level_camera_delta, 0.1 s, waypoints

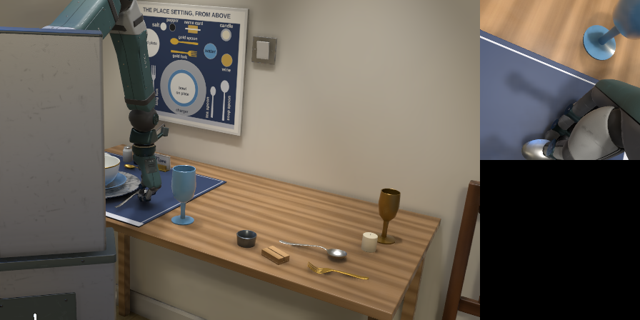R -249 552 1423, -36 80 48, 50 60 -62, 0, tips 15 39 124, 21 52 125, 4 52 125. Base. Camera 583, 2 29 96, 100 -6 0

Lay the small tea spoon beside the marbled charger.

R500507500500501500500t501509497i500493497m500495497 B500500500
